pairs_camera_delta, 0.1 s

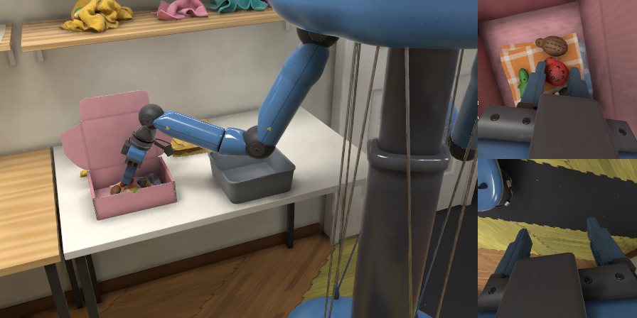R 694 -10 1730, 3 88 48, 18 -48 86, 81. L -344 55 1470, -41 80 44, 2 -48 88, 33. Base. Camera 1584, -3 -88 -48

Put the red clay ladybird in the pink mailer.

R: rotation rx=+0.1 ry=+0.0 rz=+0.0 | L: position x=+0 y=+9 z=+5 rotation rx=+0.0 ry=-0.4 rz=-0.2 grip=-2
